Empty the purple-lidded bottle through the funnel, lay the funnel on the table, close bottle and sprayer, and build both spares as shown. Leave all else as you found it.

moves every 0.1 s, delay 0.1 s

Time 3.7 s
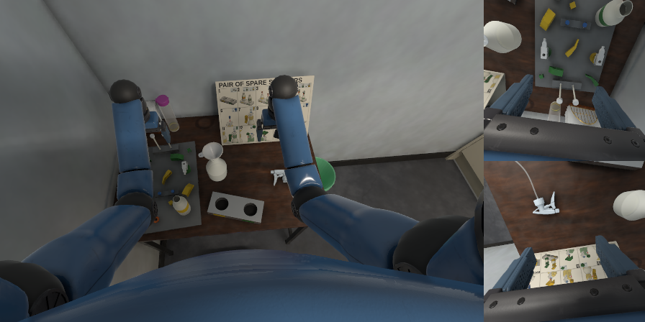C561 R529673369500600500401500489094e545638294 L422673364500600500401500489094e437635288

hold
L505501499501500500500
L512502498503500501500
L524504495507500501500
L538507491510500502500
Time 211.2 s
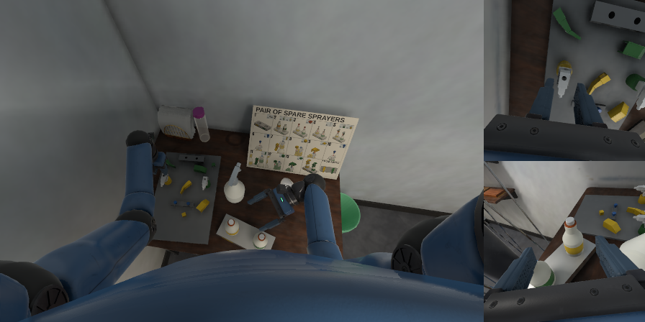C561 R513704305417543465461501592094e554649251 L416718354500600500600500492034e437640279

L500515501
L500517501
L500517500500501500500
L500515499
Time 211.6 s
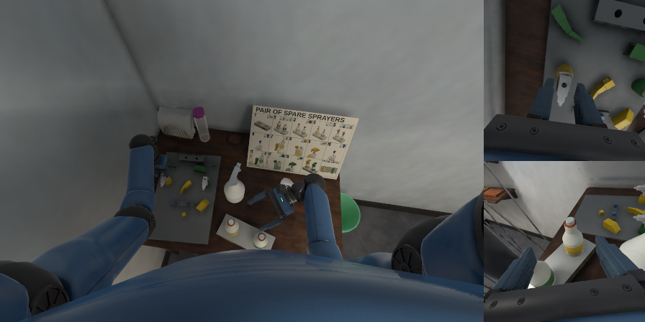C561 R513704305417543465461501592094e554649251 L416724354500600500600500492034e436639281

L500511500
L500506501
L500503500
hold
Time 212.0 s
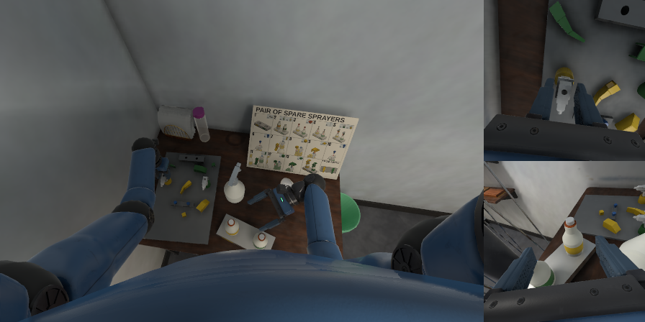C561 R513704305417543465461501592094e554649251 L416729354500600500600500491034e435637283

hold
L500500500500500500466
hold
hold
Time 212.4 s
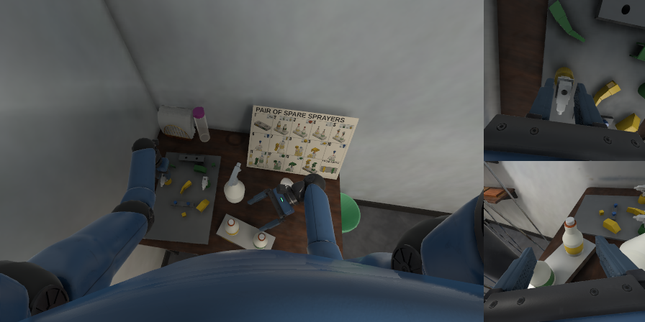C561 R513704305417543465461501592094e554649251 L416729354500600500600500491034e435637284

hold
hold
hold
hold
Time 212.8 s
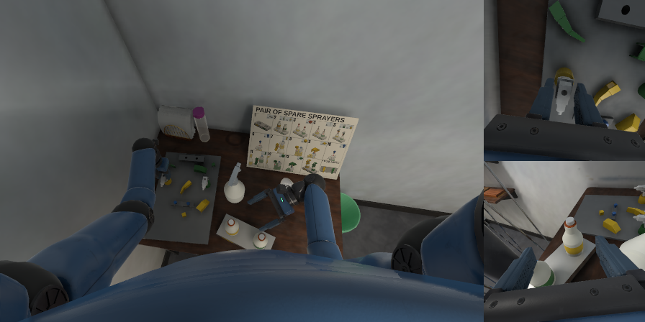C561 R513704305417543465461501592094e554649251 L416729354500600500600500491034e435637284

hold
hold
hold
hold
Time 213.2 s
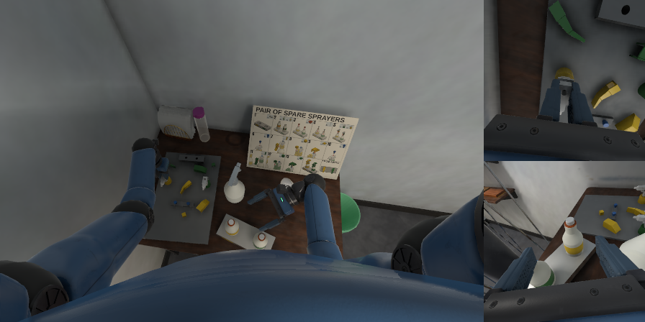C561 R513704305417543465461501592094e554649251 L416729354500600500600500491017e435637284

hold
L500496500
L500491500
L503483500500504500500
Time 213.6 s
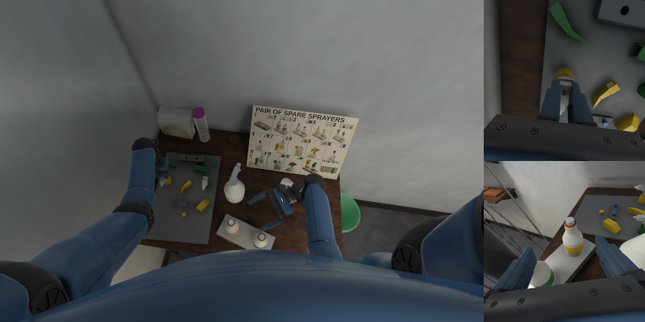C561 R513704305417543465461501592094e554649251 L416728354500600500600500491017e435637283

L508476499500509500500
L519471497500516500500
L531470493499522500500
L544472487499526500500
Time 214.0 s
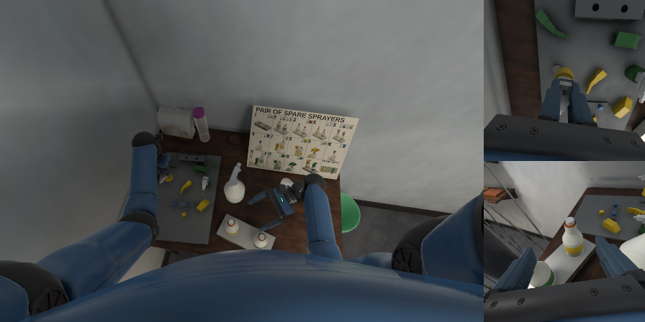C561 R513704305417543465461501592094e554649251 L424715353500600500595500469017e440642276

L553475480500527500500
L556478472500523500500
L556481466499518499500
L554482462499514499500
